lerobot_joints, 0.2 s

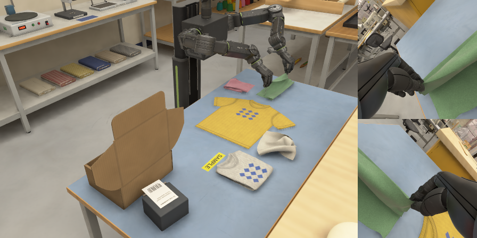R joints 109 38 -117 115 53 -61 88, 541 -103 79, 7 1 -100, 99 7 7, 0, tips 11 38 103, 21 39 104, 3 43 106, -11 38 102, -23 40 92. L joints 105 41 -113 111 56 -60 78, 556 126 72, 3 0 -100, -100 9 -3, 0, tips 11 -36 105, 15 -46 106, 2 -40 106, -11 -38 102, -24 -40 92. Torso joints 613. Base. Camera 1201 -1581 882, -56 63 -55, 76 65 -4
{"right_j1.pos": 109.2, "right_j2.pos": 37.7, "right_j3.pos": -117.4, "right_j4.pos": 114.9, "right_j5.pos": 53.3, "right_j6.pos": -60.6, "right_j7.pos": 87.5, "right_grip.pos": 0, "right_thumb_x.pos": 11.1, "right_thumb_y.pos": 37.7, "right_thumb_z.pos": 103.3, "right_index_x.pos": 21.0, "right_index_y.pos": 38.8, "right_index_z.pos": 104.5, "right_middle_x.pos": 2.7, "right_middle_y.pos": 42.6, "right_middle_z.pos": 105.9, "right_ring_x.pos": -10.9, "right_ring_y.pos": 38.0, "right_ring_z.pos": 101.7, "right_little_x.pos": -22.8, "right_little_y.pos": 39.9, "right_little_z.pos": 91.8, "left_j1.pos": 104.5, "left_j2.pos": 41.1, "left_j3.pos": -112.9, "left_j4.pos": 110.6, "left_j5.pos": 55.9, "left_j6.pos": -60.0, "left_j7.pos": 77.5, "left_grip.pos": 0, "left_thumb_x.pos": 10.5, "left_thumb_y.pos": -35.7, "left_thumb_z.pos": 105.4, "left_index_x.pos": 14.6, "left_index_y.pos": -46.2, "left_index_z.pos": 106.4, "left_middle_x.pos": 1.5, "left_middle_y.pos": -40.3, "left_middle_z.pos": 106.2, "left_ring_x.pos": -10.9, "left_ring_y.pos": -37.7, "left_ring_z.pos": 102.1, "left_little_x.pos": -23.6, "left_little_y.pos": -39.9, "left_little_z.pos": 92.1, "t1.pos": 613.0, "forward.pos": 0.0, "left.pos": 0.0, "turn_left.pos": 0.0}

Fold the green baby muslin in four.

{"right_j1.pos": 109.7, "right_j2.pos": 37.6, "right_j3.pos": -117.1, "right_j4.pos": 114.3, "right_j5.pos": 54.4, "right_j6.pos": -60.6, "right_j7.pos": 86.6, "right_grip.pos": 0, "right_thumb_x.pos": 15.0, "right_thumb_y.pos": 52.9, "right_thumb_z.pos": 96.3, "right_index_x.pos": 16.7, "right_index_y.pos": 31.4, "right_index_z.pos": 100.8, "right_middle_x.pos": 3.6, "right_middle_y.pos": 36.3, "right_middle_z.pos": 102.7, "right_ring_x.pos": -10.8, "right_ring_y.pos": 37.9, "right_ring_z.pos": 101.6, "right_little_x.pos": -22.7, "right_little_y.pos": 40.6, "right_little_z.pos": 91.8, "left_j1.pos": 105.0, "left_j2.pos": 41.1, "left_j3.pos": -112.6, "left_j4.pos": 110.4, "left_j5.pos": 56.5, "left_j6.pos": -60.1, "left_j7.pos": 77.0, "left_grip.pos": 0, "left_thumb_x.pos": 15.4, "left_thumb_y.pos": -59.6, "left_thumb_z.pos": 96.0, "left_index_x.pos": 16.3, "left_index_y.pos": -32.5, "left_index_z.pos": 101.2, "left_middle_x.pos": 3.7, "left_middle_y.pos": -32.9, "left_middle_z.pos": 102.0, "left_ring_x.pos": -10.9, "left_ring_y.pos": -37.7, "left_ring_z.pos": 102.1, "left_little_x.pos": -23.5, "left_little_y.pos": -39.8, "left_little_z.pos": 92.1, "t1.pos": 613.0, "forward.pos": 0.0, "left.pos": 0.0, "turn_left.pos": 0.0}
